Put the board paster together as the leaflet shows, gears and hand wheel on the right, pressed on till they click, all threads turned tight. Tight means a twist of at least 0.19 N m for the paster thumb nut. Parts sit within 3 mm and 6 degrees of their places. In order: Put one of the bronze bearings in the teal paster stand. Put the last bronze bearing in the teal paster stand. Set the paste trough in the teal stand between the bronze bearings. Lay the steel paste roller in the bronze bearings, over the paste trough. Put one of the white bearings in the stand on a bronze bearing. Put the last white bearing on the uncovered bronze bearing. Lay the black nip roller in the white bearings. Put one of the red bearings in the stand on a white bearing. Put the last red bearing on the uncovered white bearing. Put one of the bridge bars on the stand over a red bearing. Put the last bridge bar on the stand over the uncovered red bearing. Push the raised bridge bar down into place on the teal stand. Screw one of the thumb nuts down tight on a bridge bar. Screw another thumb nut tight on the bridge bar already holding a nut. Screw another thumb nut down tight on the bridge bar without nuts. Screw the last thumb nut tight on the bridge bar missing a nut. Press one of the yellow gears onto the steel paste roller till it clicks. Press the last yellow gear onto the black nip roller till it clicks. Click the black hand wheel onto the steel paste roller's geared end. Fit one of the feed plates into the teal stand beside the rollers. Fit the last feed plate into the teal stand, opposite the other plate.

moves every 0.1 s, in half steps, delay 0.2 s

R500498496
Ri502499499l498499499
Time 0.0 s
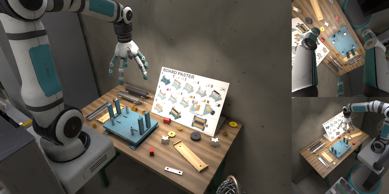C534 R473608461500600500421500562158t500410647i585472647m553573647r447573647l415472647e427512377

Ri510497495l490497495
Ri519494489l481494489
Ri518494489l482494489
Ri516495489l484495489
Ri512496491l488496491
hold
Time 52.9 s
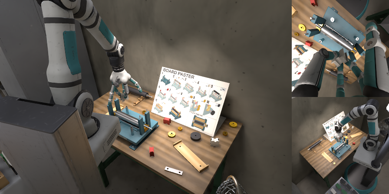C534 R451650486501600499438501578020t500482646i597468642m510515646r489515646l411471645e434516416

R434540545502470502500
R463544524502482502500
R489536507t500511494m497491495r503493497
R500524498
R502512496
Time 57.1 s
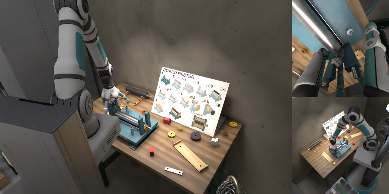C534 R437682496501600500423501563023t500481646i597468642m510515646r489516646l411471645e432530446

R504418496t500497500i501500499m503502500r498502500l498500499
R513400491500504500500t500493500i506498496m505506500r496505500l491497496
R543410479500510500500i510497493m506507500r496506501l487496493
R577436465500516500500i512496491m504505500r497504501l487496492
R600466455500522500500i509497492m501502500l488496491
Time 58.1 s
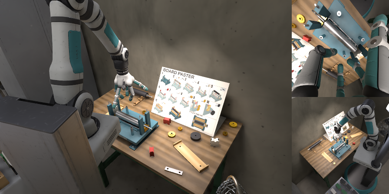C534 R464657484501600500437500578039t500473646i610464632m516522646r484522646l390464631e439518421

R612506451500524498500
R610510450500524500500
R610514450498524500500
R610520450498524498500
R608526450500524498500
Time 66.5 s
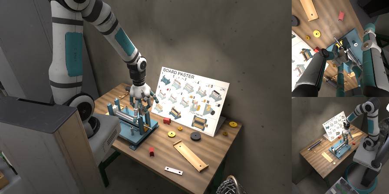C534 R482660460500600500421500562020t500482646i595469643m511515646r490515646l411471645e444516412

R502512498500500496500
R502514498
R500512498r502489495
R500512498
R500510498
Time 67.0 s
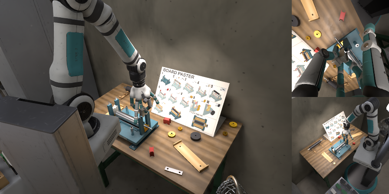C534 R482663460502600500421502561020t500482646i595469643m511515646r490515646l411471645e445517415

R500504498500500498500
R500500498
hold
hold
R502524498
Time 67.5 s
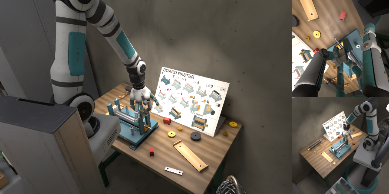C534 R482665460503600500421502562020t500482646i595469643m511515646r490514646l411471645e446517416

R500550498
R500564498
R502564498
R502552498500500500500
R500532498
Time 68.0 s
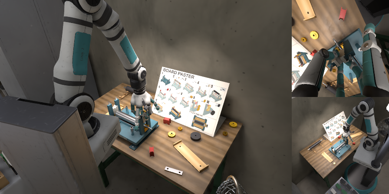C534 R482676460502600500421502561020t500482646i595469643m511515646r490514646l411471645e454523426

R500514498
hold
Rm499493497
hold
Rt500509496i504499497m499494498r502492497
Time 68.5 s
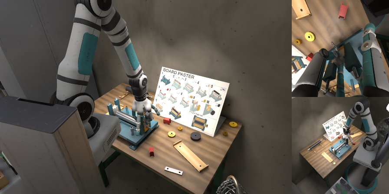C534 R482682461502600500421502561020t500482646i595469643m511515645r490514646l411471645e457525429

Rt500503499i501500499m500498499r500497499
Rt500499500i501500500m500501500r499500500
Rr499500500
R500498498t500499500m501501500r499501500
R500476498
R500450498t500497499i504499498m503503500r497503499l496499498
R500418500t500492499i508497495m504506500r494506499l489496494
R497400510500506500500t500490500i511496492m506508501r493508500l487495492
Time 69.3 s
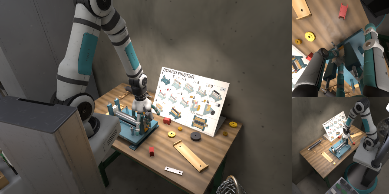C534 R482680461502600500421502561024t500480647i595469643m512516646r489516647l411471645e456524428

R493420547500522500500t500489500i508497494m507510501r493509501l485495489
R490456589500536502500t500490501i506498495m507510501r493510501l488496491
R487492611500544502500t500490500i505498496m507509500r494509500l490497492
R484516617502546502500i506498494m504506500r496506500
R484526617502548502500t500497500i507498494m502503500l497499497
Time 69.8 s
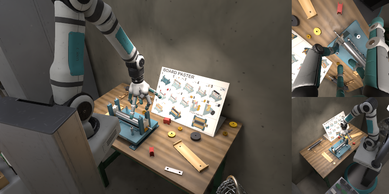C534 R481660471503600499431502573051t500466647i606466635m520527647r481526647l394465635e445518419

R485526615502548500500i506498494
R485526613504548500500i504499496
R485524613504548500500i503499497l499500499
R485524615502548500500i502499498
R485526615502548500500
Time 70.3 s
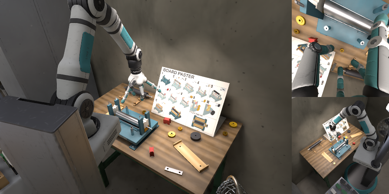C534 R476667507501600499475501597064t500460647i610465632m524533647r477532647l388464629e449532445

R485526615504548500500i504499496
R485524613504548500500
R487524613504548500500
R487524613502546500500
R488524603502544502500
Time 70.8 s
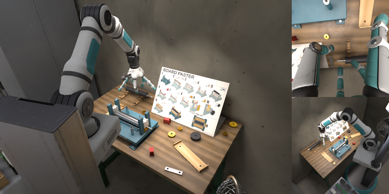C534 R471675540501600499522501598064t500460647i610464631m524533647r477532647l387464629e448552464

R489522593504540500500
R491530581504534500500
R492550566502528500500
R495556542502518500500
R500542518502508500500
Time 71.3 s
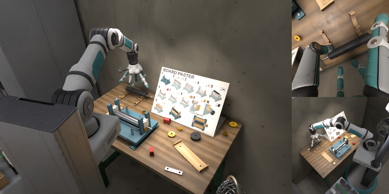C534 R467682565500600499554500584064t500460647i611464631m524533647r477532647l387464629e447574475

R502522502
R502510496
R502504496
hold
hold
